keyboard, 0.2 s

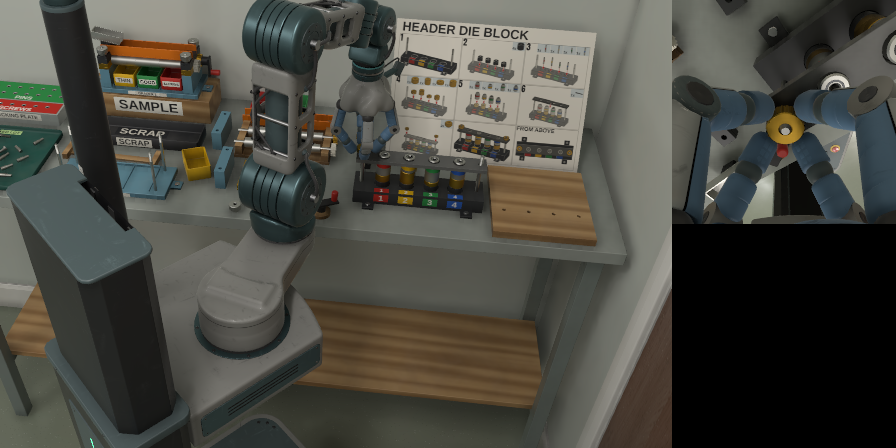R 80 844 1223, 0 100 0, 6 0 -100, 26, tips 0 -23 156, 23 0 157, 0 22 157, -21 0 157. Base. Camera 963, 2 65 76, 100 -3 0

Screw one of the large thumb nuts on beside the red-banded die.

-
